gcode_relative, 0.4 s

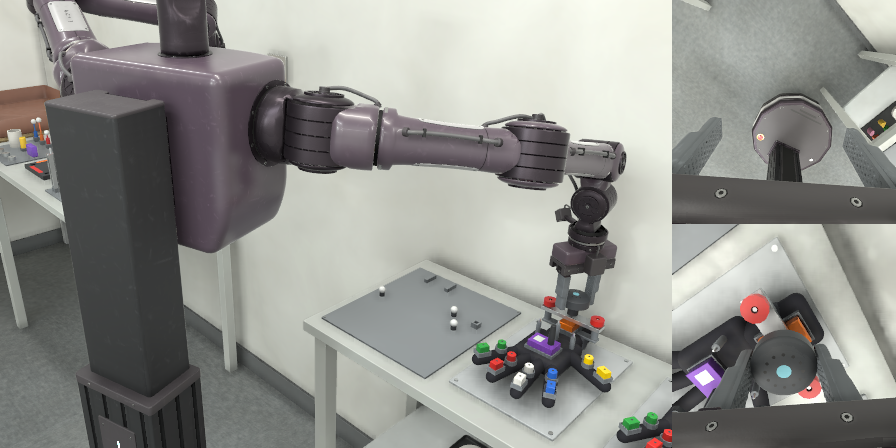R 485 -553 110, 0 0 -100, 73 -68 0, 53. L 424 286 315, 0 0 -100, 39 -92 0, 110. Base. Camera -679 -684 747, 79 45 -41, 50 -87 1

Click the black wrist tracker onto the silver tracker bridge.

T1 G91 G1 X-0.1 Y0.7 Z-6.7 A0.0 B0.0 C0.0 S43.3
